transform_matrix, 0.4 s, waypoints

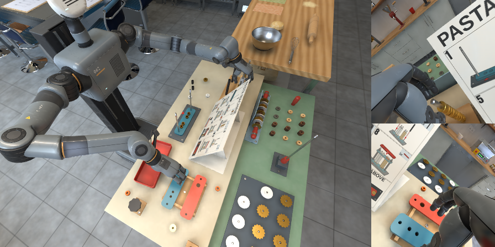R 624 -280 133, 0 -1 -100, 100 0 0, 70, tips 17 3 124, 28 90 125, 6 90 124, -16 90 121. L 739 319 173, 0 0 -100, -99 -14 -1, 36, tips 17 -20 124, 26 -73 125, 6 -73 125, -15 -73 121. Base. Camera 799 -430 857, -27 46 -85, 89 44 -5
right matrix: 0.004 1.000 -0.004 0.624 1.000 -0.004 -0.007 -0.280 -0.007 -0.004 -1.000 0.133; gripper: 0.070; thumb: 0.017 0.003 0.124; index: 0.028 0.090 0.125; middle: 0.006 0.090 0.124; ring: -0.016 0.090 0.121
left matrix: 0.142 -0.990 0.005 0.739 -0.990 -0.142 0.003 0.319 -0.002 -0.005 -1.000 0.173; gripper: 0.036; thumb: 0.017 -0.020 0.124; index: 0.026 -0.073 0.125; middle: 0.006 -0.073 0.125; ring: -0.015 -0.073 0.121
base: 0.000 0.000 0.000

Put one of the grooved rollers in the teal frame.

right thumb: 0.017 0.004 0.124; ring: -0.017 0.091 0.121
left matrix: 0.143 -0.990 -0.002 0.739 -0.990 -0.143 0.008 0.319 -0.008 0.000 -1.000 0.168
